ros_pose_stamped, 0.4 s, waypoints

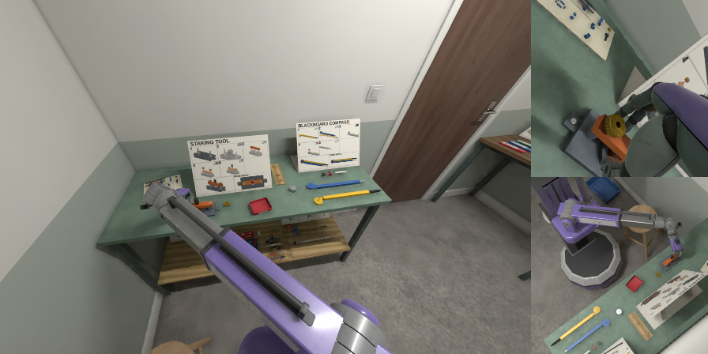R 656 427 875, 0 -21 -98, 100 0 0, 45, tips 13 21 121, 24 86 123, 6 76 123, -9 32 78, -18 32 70. Base. Head -10 41. Camera 40 157 1544, 74 -13 -66, -17 -98 0
pose: {position: {x: 0.6563, y: 0.4271, z: 0.8749}, orientation: {x: 0.705, y: 0.701, z: -0.073, w: 0.076}}
gripper: {position: 0.0447}
thumb: {thumb_x: 0.0129, thumb_y: 0.0213, thumb_z: 0.1215}
index: {index_x: 0.0235, index_y: 0.0859, index_z: 0.1225}
middle: {middle_x: 0.0063, middle_y: 0.0761, middle_z: 0.1230}
ring: {ring_x: -0.0085, ring_y: 0.0316, ring_z: 0.0782}
little: {little_x: -0.0180, little_y: 0.0322, little_z: 0.0703}
base: {forward: 0.0000, left: 0.0000, turn_left: 0.000}
head: {pan: -0.175, tilt: 0.715}

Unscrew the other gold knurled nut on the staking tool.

pose: {position: {x: 0.6723, y: 0.4375, z: 0.8767}, orientation: {x: 0.722, y: 0.692, z: -0.006, w: 0.006}}
gripper: {position: 0.0380}
thumb: {thumb_x: 0.0154, thumb_y: 0.0197, thumb_z: 0.1222}
index: {index_x: 0.0234, index_y: 0.0723, index_z: 0.1227}
middle: {middle_x: 0.0061, middle_y: 0.0731, middle_z: 0.1220}
ring: {ring_x: -0.0083, ring_y: 0.0309, ring_z: 0.0772}
little: {little_x: -0.0177, little_y: 0.0325, little_z: 0.0711}
base: {forward: -0.0001, left: 0.0001, turn_left: 0.001}
